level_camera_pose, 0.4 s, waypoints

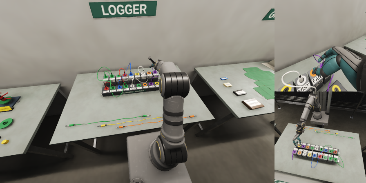R 125 479 685, -49 71 51, 72 0 69, 13, tips 13 21 104, 13 57 105, 6 36 62. Base. Camera 1545, 0 77 64, 100 0 0
R531620421451571551572500569013t500500500i500500500m500500500 B500500500

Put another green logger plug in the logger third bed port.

Ri499500500 B510614501
